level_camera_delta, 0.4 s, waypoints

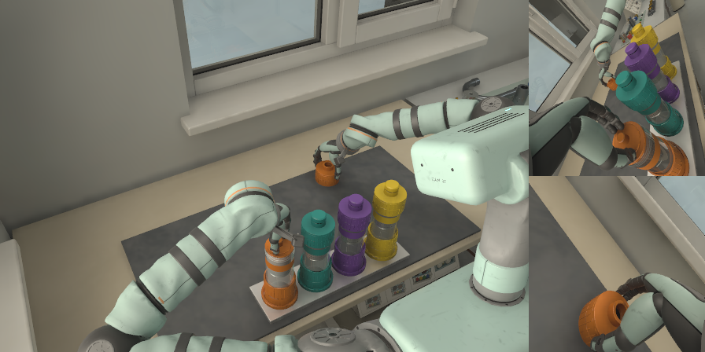R 152 842 1010, 0 100 0, -61 0 79, 60, tips 13 3 104, 18 75 105, 3 76 105. L 11 693 618, 2 100 1, -30 1 -95, 31, tips 13 -18 104, 18 -59 105, 4 -63 105. Base. Camera 886, -2 65 76, 100 3 0

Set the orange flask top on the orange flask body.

R499461498500497499484t500512500i500493500m500495500 L498481501498499495494t500499500i500500500m500503500 B500500500
